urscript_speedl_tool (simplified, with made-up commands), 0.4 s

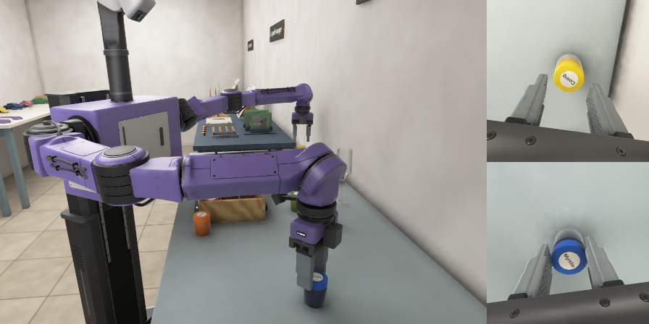R 124 385 510, 0 100 -1, 63 0 77, 43. L 269 351 1466, 0 100 -1, 100 0 -8, 51. Base. Camera 434, 0 30 95, 100 1 0

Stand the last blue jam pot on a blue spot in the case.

right: speedl(in_tool([0.062, 0.041, -0.106, 0.00, 0.00, 0.00]), a=5)
right: rq_move(145)
left: speedl(in_tool([0.000, 0.000, 0.000, 0.00, 0.00, 0.00]), a=5)
left: rq_move(117)
set_base([0.000, 0.000, 0.000])
